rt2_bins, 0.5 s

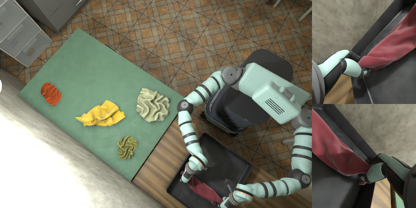R 763 -126 29, 0 0 -100, 100 -2 0, 0, tips 13 33 104, 14 46 105, 3 43 105. L 767 104 30, 0 0 -100, -100 2 0, 0, tips 16 -36 103, 19 -47 106, 5 -40 103. Base. Camera 755 -311 1245, -20 -15 -97, -55 83 -1

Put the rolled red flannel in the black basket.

0 138 128 118 128 128 128 255 128 128 128 128 128 128 128 128 128 139 129 118 128 128 128 255 128 128 128 128 128 128 128 128 128 128 128 128
